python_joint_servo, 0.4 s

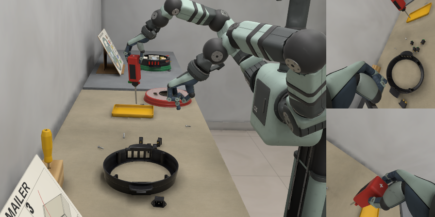R joints 147 41 51 82 74 -10 -37, 563 -346 307, 1 0 -100, 95 -32 1, 37, tips 13 15 105, 17 64 105, 3 64 105, -10 55 101. L joints 154 43 65 127 61 -16 -24, 415 127 273, 0 1 -100, -92 40 0, 0, tips 18 -38 67, 14 -40 105, 5 -37 62, -9 -34 56. Torso joints 678. Base. Camera 516 1115 611, -5 -94 -33, -100 4 5
right.servo_j([2.558, 0.712, 0.890, 1.425, 1.291, -0.171, -0.648])
right.gripper.move(0.037)
right.move_thumb(0.013, 0.015, 0.105)
right.move_index(0.017, 0.064, 0.105)
right.move_middle(0.003, 0.064, 0.105)
right.move_ring(-0.010, 0.055, 0.101)
left.servo_j([2.688, 0.758, 1.143, 2.225, 1.057, -0.275, -0.427])
left.gripper.move(0.000)
left.move_thumb(0.018, -0.038, 0.067)
left.move_index(0.014, -0.040, 0.105)
left.move_middle(0.005, -0.037, 0.062)
left.move_ring(-0.009, -0.034, 0.056)
torso.move(0.678)
base.move(0.000, 0.000, 0.000)

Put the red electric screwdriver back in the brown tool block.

right.servo_j([2.584, 0.683, 0.842, 1.435, 1.289, -0.184, -0.577])
right.gripper.move(0.022)
right.move_thumb(0.014, 0.039, 0.098)
right.move_index(0.017, 0.050, 0.102)
right.move_middle(0.003, 0.055, 0.103)
right.move_ring(-0.010, 0.054, 0.101)
left.servo_j([2.682, 0.737, 1.156, 2.228, 1.042, -0.276, -0.412])
left.move_thumb(0.018, -0.038, 0.068)
